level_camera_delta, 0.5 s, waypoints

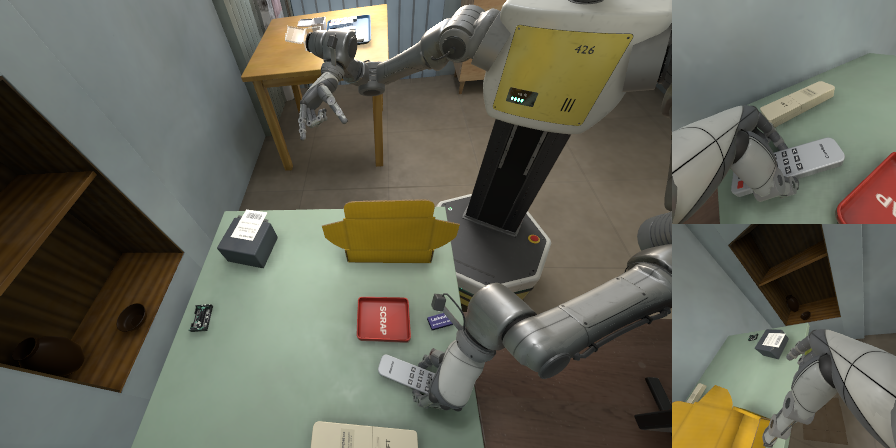R -106 483 702, 19 49 -85, -95 30 -4, 74, tips 9 -10 133, 17 112 134, 7 47 81, -11 43 72. L 72 698 113, -38 91 14, 32 -1 95, 25, tips 13 -19 134, 17 -73 135, 7 -47 76, -11 -44 68. Base. Camera 715, -11 79 60, 99 14 0

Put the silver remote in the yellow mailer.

R500500500500500500501t500500500i500500500m500500500r501500500 L508452496500500500486t501490499i501509498m500500495r500499494
